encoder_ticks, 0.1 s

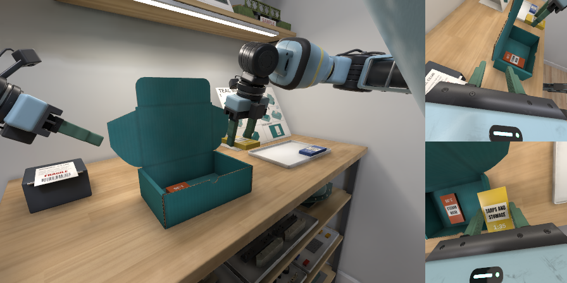R joints 125 48 -86 117 82 -91 75, 503 -207 947, 26 -3 -97, -10 -100 1, 54. L joints 105 42 -63 84 115 -65 -48, 611 127 993, 12 -81 -57, -99 -14 -1, 44. Torso joints 366. Base. Camera 166 203 1086, 71 -65 -26, -68 -73 -1
3468,2589,1064,3380,2976,1009,2898,54,3238,2526,1332,3005,3362,1310,1500,44,366,0,0,2048

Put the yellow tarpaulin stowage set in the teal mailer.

3474,2486,1058,3326,2972,1006,2946,46,3243,2527,1334,3007,3362,1308,1504,44,363,0,0,2048
